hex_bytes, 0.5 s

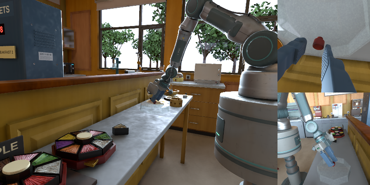R 110 231 1178, -40 83 38, -69 0 -73, 37. Base. Camera 309, 0 15 99, 100 -3 0

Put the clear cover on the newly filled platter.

8037EB8877FC809803CBF800800800
